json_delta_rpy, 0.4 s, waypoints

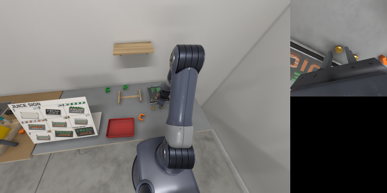R 445 -61 36, 0 0 -100, -76 66 0, 42. Base. Head -8 52. Camera 16 143 749, 61 -9 -79, -14 -99 0

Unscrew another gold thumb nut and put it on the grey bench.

{"arm": {"position": {"x": 28.4, "y": -29.4, "z": 50.4}, "rotation": {"roll": -0.1, "pitch": -0.1, "yaw": -12.6}}, "head": {"pan": 0.1, "tilt": 0.0}}
